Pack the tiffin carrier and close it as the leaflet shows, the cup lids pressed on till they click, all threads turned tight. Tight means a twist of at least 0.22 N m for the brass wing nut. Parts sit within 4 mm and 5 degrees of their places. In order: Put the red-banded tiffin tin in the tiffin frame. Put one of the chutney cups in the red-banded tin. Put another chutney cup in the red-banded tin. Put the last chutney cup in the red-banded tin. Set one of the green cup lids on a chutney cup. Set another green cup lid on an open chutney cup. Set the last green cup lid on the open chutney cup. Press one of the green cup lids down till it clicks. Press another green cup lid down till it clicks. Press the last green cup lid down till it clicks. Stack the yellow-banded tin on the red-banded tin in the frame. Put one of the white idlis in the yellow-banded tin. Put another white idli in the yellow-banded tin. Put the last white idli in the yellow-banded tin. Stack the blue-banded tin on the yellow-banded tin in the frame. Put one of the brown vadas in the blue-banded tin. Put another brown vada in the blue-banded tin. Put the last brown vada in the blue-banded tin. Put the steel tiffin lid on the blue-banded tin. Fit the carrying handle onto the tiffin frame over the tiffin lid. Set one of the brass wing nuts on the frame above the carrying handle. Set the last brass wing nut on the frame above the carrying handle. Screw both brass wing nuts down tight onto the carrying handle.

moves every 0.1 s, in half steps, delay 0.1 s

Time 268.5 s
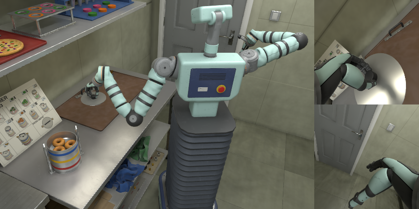C535 R656678677472594519556500583080t513490603i518589604m503590605e697622589 L412706562501600500594500465021t513478605i520445605m506445605e477709517

L468462404498484502500e499474464
L470462402498484500500e497472464
L472464402500484500500e499472466
L472468402500484500500e499474468
L474472400498484500500e500474472
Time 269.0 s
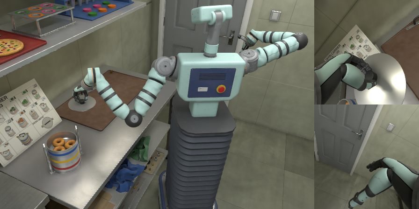C535 R656678677472594519556500583080t513490603i518589604m503590605e697622589 L403697535500600501598500480021t513478605i520445605m506445605e476701507

L474478398498484500500e502478476
L476482398498486500500e500480480
L478488395498486502500t502486496m499506498e499482484
L478492395498486502500e497482486
L478496395498488500500e495480486
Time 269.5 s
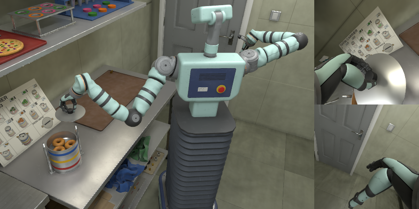C535 R656678676472594519556500583080t513490603i518589604m503590605e697622589 L396692505500600501600500494021t513478605i520445605m505445605e476694500

L480502399498490500500e493478487
L483514411498490500500e495486492
L488526429498492500500
L492526452
L496518476
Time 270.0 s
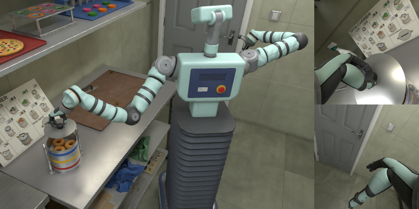C535 R656678676472594519556500583080t513490603i518589604m503590605e697622589 L392696481500600502600500502021t513478605i520445605m505445605e474689497

L499508492
hold
L502498502
hold
hold
hold
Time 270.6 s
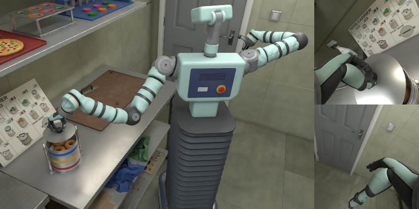C535 R656678676472594519556500583080t513490603i518589604m503590605e697622589 L392698479500600501600500502021t513478605i520445605m505445605e475689497

L502496504
L502496506
hold
hold
hold
L500504502
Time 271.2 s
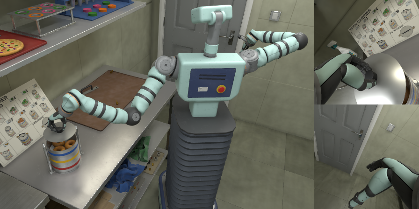C535 R656678676472594519556500583080t513490603i518589604m503590605e697622589 L392698479500600501600500502021t513478605i520445605m505445605e475690497

L500514502
L500528500500500498500
L498538502502500498500
L498536502
L500528502
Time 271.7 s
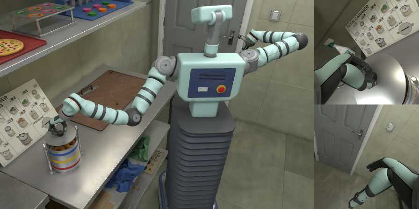C535 R656678676472594519556500583080t513490603i518589604m503590605e697622589 L392705479501600501600499503021t513478605i520445605m505445605e476692498

L502518502t500486496
L502510502
hold
hold
hold
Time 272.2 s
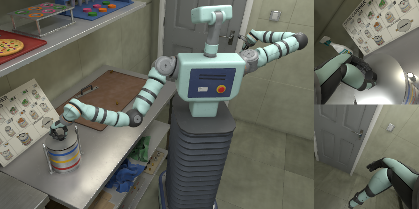C535 R656678676472594519556500583080t513490603i518589604m503590605e697622589 L392711479501600501600499503021t513478604i520445605m505445605e477695500

L500500500
L500506500
L502506502e499508508
L502504502t501489497i499506498m501504499
L500502502t500496499i500502499m500502499
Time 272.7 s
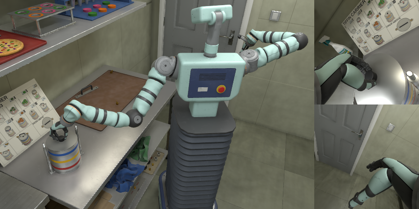C535 R656678676472594519556500583080t513490603i518589604m503590605e697622589 L392712479501600501600499502021t513478604i520445605m505444605e477695501

Lt500501500i500499500m500499500
Lt500501500i500498500
Lt500502500i500498500m500498500
Lt500502500i500497500m500497500
Lt500505500i500494500m500494500
Lt500504500i500495500m500495500
Lm500497500
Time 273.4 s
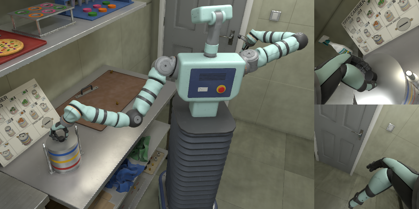C535 R656678676472594519556500583080t513490603i518589604m503590605e697622589 L392713479501600501600499503029t512482605i520441605m505440605e477696501

Lt500501500
hold
hold
L500486502
L500472502
L499462510500502500500
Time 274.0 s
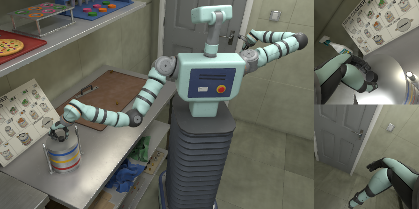C535 R656678676472594519556500583080t513490603i518589604m503590605e697622589 L392711479501600501600499503035t512485605i520437605m505437605e477695501

L496460524500504502500t500496500i500503500m500503500
L492472551500504500500i500502500m500501500
L488488579500506500500t501491498i499504499m500504499e488514523
L488500597500510500500t500498500i500501500m500501500e487524533
L488506605502512500500t500501500i500501500e489526535
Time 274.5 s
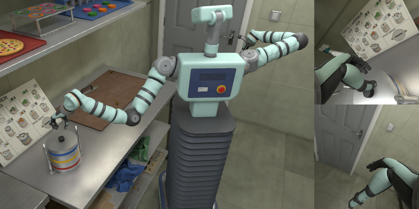C535 R656678676472594519556500583080t513490603i518589604m503590605e697622589 L389705493501600501600499498026t513479604i520440605m505440605e475695502

L491510609502512502500t500503501e489526537
L491510607502512502500e489524539
L493512607504514500500e487520541
L493514607504514500500e487520541
L492514605502514502500e487520543
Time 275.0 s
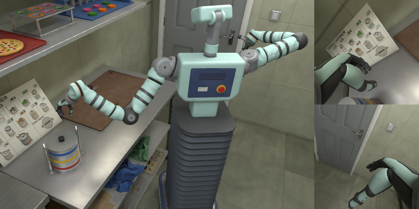C535 R656678677472594519556500583080t513490603i518589604m503590605e697622589 L387708523500600502599500486028t513481605i520440605m505440605e471702513

L492514605502516502500e488518545
L492516605504516502500
L494516605502516502500
L494516605502516502500
L495516607502516502500
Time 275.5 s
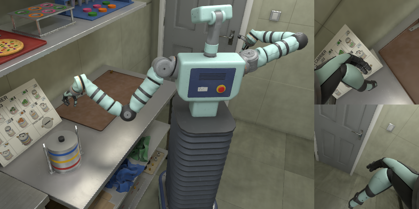C535 R656678677472594519556500583080t513490603i518589604m503590605e697622589 L384714553499600504596502471028t513481605i520440605m505440605e468706525

L494516605500516502500e482508556
L494514605500514500500
L497512607500514500500
L496512605498514500500
L496510605498514500500
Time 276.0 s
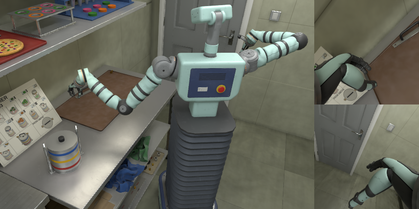C535 R656678677472594519556500583080t513490603i518589604m503590605e697622589 L383719583499600503591502458028t513481605i520440605m505440605e462707540

L499508606500514500500
L498508604500514500500
L498508604498514500500
L498508604498512500500
L500508604500512502500
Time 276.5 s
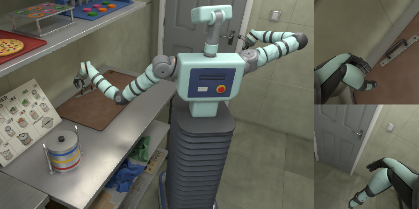C535 R656678677472594519556500583080t513490603i518589604m503590605e697622589 L382722613500600500584500446028t513481605i520440605m505440605e456703557

L500510604500512502500
L500514602500510500500
L499520588502508500500
L500524570502506500500
L500524546502504500500
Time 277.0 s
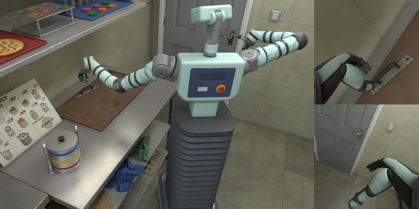C535 R656678677472594519556500583080t513490603i518589604m503590605e697622589 L381727640500600499579499439028t513481605i520440605m505440605e453695576

L500518526
L501508510502502502500
hold
hold
hold
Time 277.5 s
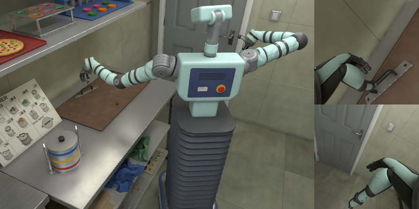C535 R656678677472594519556500583080t513490603i518589604m503590605e697622589 L381731646499600500578500437028t513481605i520440605m505440605e453691582

hold
hold
L502498496
L502496494
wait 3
L500512498
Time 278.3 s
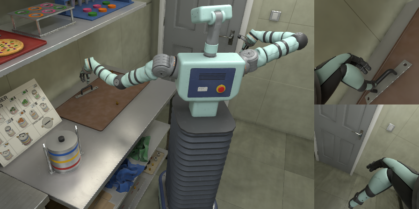C535 R656678677472594519556500583080t513490603i518589604m503590605e697622589 L381731645500600500578501437028t513481605i520440605m505440605e453692581

L500526498
L500536498
L500542498
L502532498
L502518498
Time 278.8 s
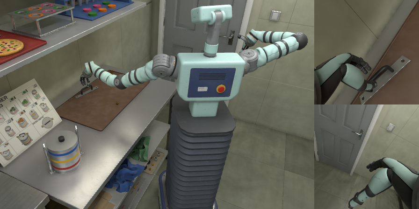C535 R656678677472594519556500583080t513490603i518589604m503590605e697622589 L381739645500600500578500437028t513481605i520440605m505440605e454692582

L502508498
L502498500500500500500
hold
Lt500496500i500502500m500503500
Lt500494500i500504500m500505500
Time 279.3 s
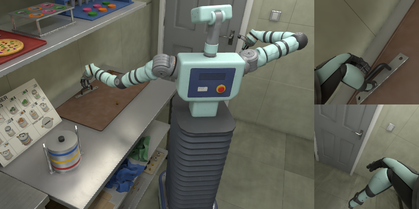C535 R656678677472594519556500583080t513490603i518589604m503590605e697622589 L381742645500600500578500437028t513481605i520440605m505440605e454692583

Li500504500
Lt500495500i500504500m500505500
Lt500495500i500504500m500505500
Lt500495500i500504500m500505500
Lt500495500i500504500m500505500
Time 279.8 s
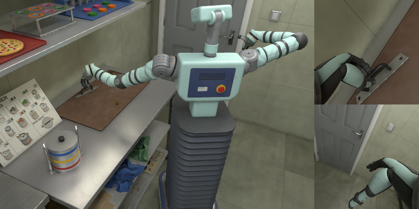C535 R656678677472594519556500583080t513490603i518589604m503590605e697622589 L381742645500600500578500437015t513474605i520446605m505447605e454692583

Lt500495500i500505500m500505500
Lt500500499i500505500m501500500
Lt500498499i500502500m500501499
Lt500493498i499501499m500503498
Lt501488497i499502499m500505498
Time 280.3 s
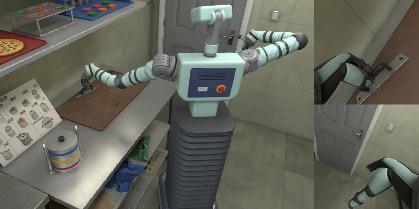C535 R656678677472594519556500583080t513490603i518589604m503590605e697622589 L381742645500600500578500437010t513473605i521450606m505450606e454692583

hold
Lt501490497i499503499
hold
Lt500492497i499504498
hold
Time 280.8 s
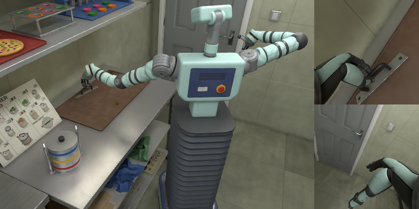C535 R656678677472594519556500583080t513490603i518589604m503590605e697622589 L381742645500600500578500437008t513470605i520449605m506450605e454692583

hold
L502484498
L502470496
L501450490
L500434476
L500436448
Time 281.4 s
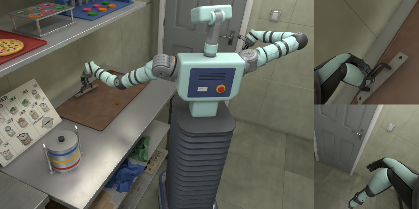C535 R656678677472594519556500583080t513490603i518589604m503590605e697622589 L381736645500600500578500437008t513470604i520450605m506450605e454693581

L502446420
L502458402500502498500
L503468393e506526429
L503474389498502500500e510524429
L505476389498502500500
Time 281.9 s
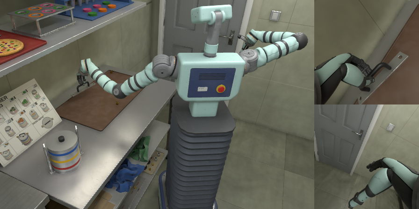C535 R656678677472594519556500583080t513490603i518589604m503590605e697622589 L381724623500600501577500436008t513470604i520450605m506450605e454699564

L507478391
L505478389500502498500
L505476389500504500500
L507476389498504500500
L507474389e513498437
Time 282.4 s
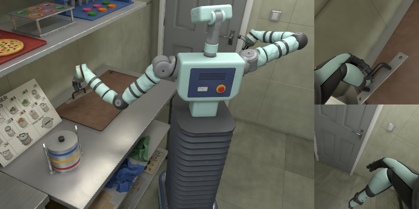C535 R656678677472594519556500583080t513490603i518589604m503590605e697622589 L382718593499600500576501435008t513470604i520450605m506450605e457703543

L507472391500502498500
L507470391
L507468391
L509466393e513482443
L510464395e512480447
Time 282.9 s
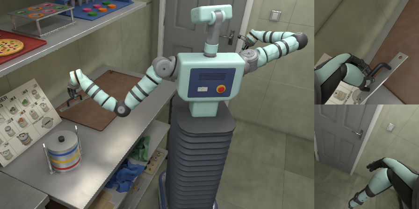C535 R656678677472594519556500583080t513490603i518589604m503590605e697622589 L384710563500600500575500433008t513470604i520450605m506450605e461700525

L508462397i500503500m499506498e510474445
L508462397498500500500e510472447
L508460397e510470451
L508460397e510466451
L508462397e510464453
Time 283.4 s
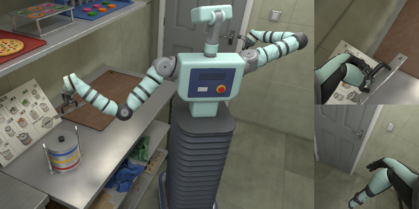C535 R656678677472594519556500583080t513490603i518589604m503590605e697622589 L386701534500600500574500433008t513470604i520449606m505450606e464694510

L508464397500498500500e509462457
L508464397e509460461
L510466397e505456463
L510468397e503454468
L508470397e498452474
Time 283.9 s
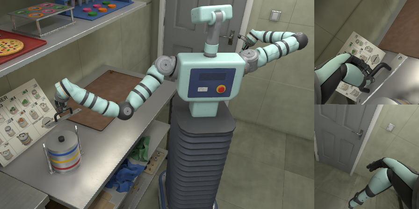C535 R656678676472594519556500583080t513490603i518589604m503590605e697622589 L389691504500600501575501434008t513470604i520449606m505450606e466683499

L509482407
L510494423
L510502445
L508508469
L503504488
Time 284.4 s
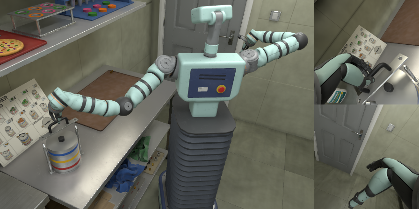C535 R656678676472594519556500583080t513490603i518589604m503590605e697622589 L391688481499600501575501434008t513470604i520449606m505450606e466672493

hold
L500496504498500500500
hold
L502498502
L502504502504504506500
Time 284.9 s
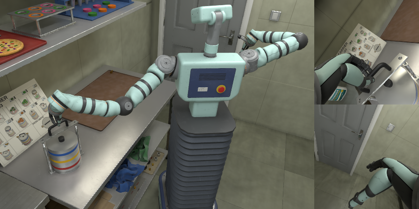C535 R656678676472594519556500583080t513490603i518589604m503590605e697622589 L391689479499600500575500434008t513470604i520449606m505450606e467672493

L502510504509506509500
L502512504506504505500
L502512502502502502500
L502506502
hold
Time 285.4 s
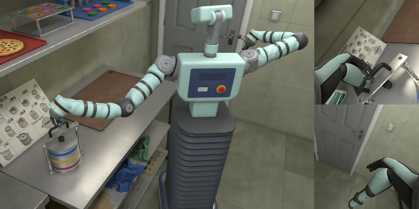C535 R656678676472594519556500583080t513490603i518589604m503590605e697622589 L392693479495600504573507432008t513470604i520449606m505450606e467675493

hold
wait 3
L500494504
hold
L502496504
hold
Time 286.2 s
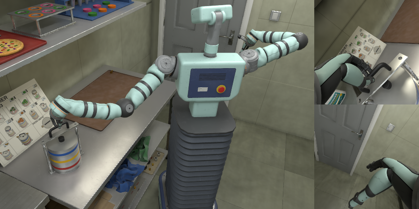C535 R656678676472594519556500583080t513490603i518589604m503590605e697622589 L392693480495600504573506431008t513470604i520449606m505450606e467675494

hold
L500500500
L500506500
L502510502500502502500
L502512502
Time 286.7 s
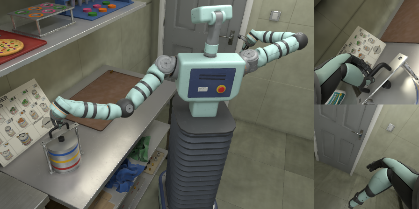C535 R656678676472594519556500583080t513490603i518589604m503590605e697622589 L392694479495600504573506431008t513470604i520449606m505450606e467675494

L500512502500500500500
L500512502
L500510502
L502506502t500492498i499504498m500506497
L502502502
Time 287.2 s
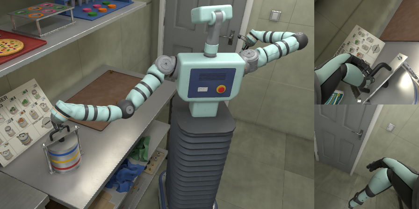C535 R656678676472594519556500583080t513490603i518589604m503590605e697622589 L392699479495600505572507431008t513470604i520449606m505450606e468678495

hold
hold
Lt500494498i500502499m500504498
Lt500498500i500501500m500501500
Lt500501500i500499500m500499500
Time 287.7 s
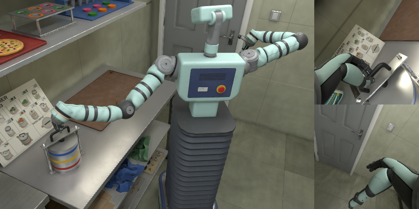C535 R656678676472594519556500583080t513490603i518589604m503590605e697622589 L392699479495600504572507431008t513471605i520450605m506451605e468678495

Lt500501500i500499500m500499500
Lt500502500i500498500m500498500
Lt500502500i500497500m500497500
Lt500505500i500495500m500495500
Li500497500
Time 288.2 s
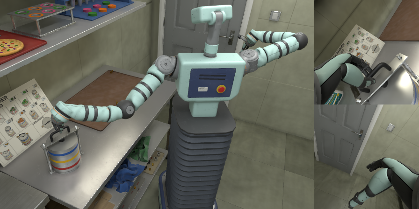C535 R656678676472594519556500583080t513490603i518589604m503590605e697622589 L392699479495600504572507431014t513474605i520447605m506448606e468678495

hold
Lt500501500
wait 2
L500490502
L500480502
L502468502
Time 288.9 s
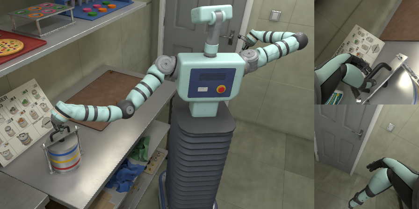C535 R656678676472594519556500583080t513490603i518589604m503590605e697622589 L392699479495600505572507431020t513477605i520445605m506444606e468678495

L502460502e494484496
L500464502
L500474502
hold
L500494502
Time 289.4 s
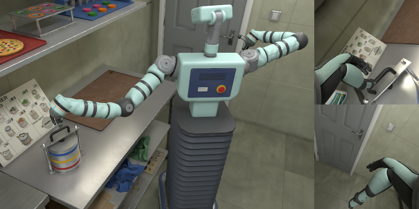C535 R656678676472594519556500583080t513490603i518589604m503590605e697622589 L392691479495600504572507431020t513477605i520445605m506444606e467674493

hold
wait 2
Lt500503500i500495501m499503498
Lt499513501i498484502m499513488
Lt500525500i496474501m499520472
Lt500529498i496473498m500516463
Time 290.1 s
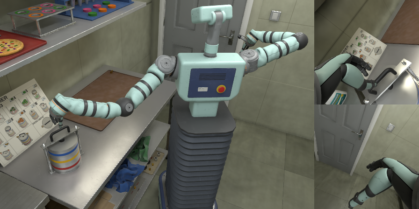C535 R656678676472594519556500583080t513490603i518589604m503590605e697622589 L392691479495600504572507431027t512483606i519435607m505452599e467674493

Lt501523497i495481496m500506470
Li496490497m501500484
Lm501500494
Lm500500497
Lm500500498
B503500496
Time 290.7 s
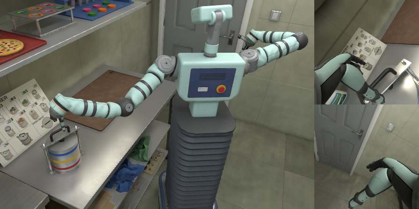C535 R656678676472594519556500583080t513490603i518589604m503590605e697622589 L392691479495600504572507431060t513510603i513411604m505464563e467674493

B512500484
B525499467
B536498452
B543498444
B544498442
